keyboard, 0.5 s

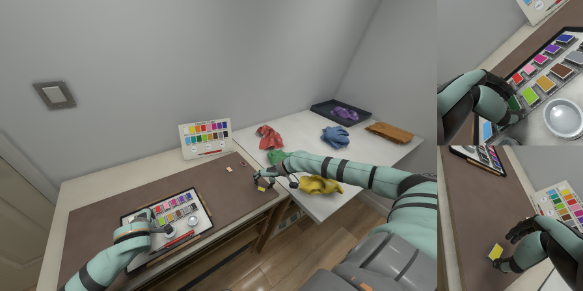R 220 566 444, 1 100 -1, -91 1 42, 39, tips 13 14 105, 18 65 105, 3 66 105. L -213 585 273, 8 99 15, 49 9 -87, 27, tips 13 -20 105, 18 -59 105, 3 -60 105. Base. Camera 627, 2 62 78, 100 -4 0

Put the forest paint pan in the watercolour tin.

R> a1 f24 s1 z3 thumb -1 -4 0 index 0 2 0 middle 0 1 0 L> f4 s2 k7 j4 x15 thumb 0 -3 -1 index 0 1 0 middle 0 1 -1
